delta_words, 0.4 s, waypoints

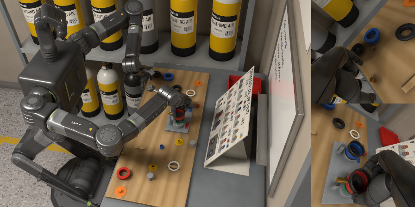R 51 1113 1065, 0 100 0, 57 0 82, 35, tips 15 13 124, 15 81 125, 6 45 63, -10 42 56, -22 42 51. L -104 1164 1330, 0 100 0, -47 0 -88, 47, tips 15 -4 124, 15 -89 126, 6 -44 74, -10 -40 66, -21 -39 60. Base. Camera 2049, -4 70 71, 100 5 0

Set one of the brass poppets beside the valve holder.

R near 2 tipaway 0 close 15t500512499i501489499m500500500r500500500l501499501 L near 1t500500500i500500500m500500500r500500499l500500499 B500500500
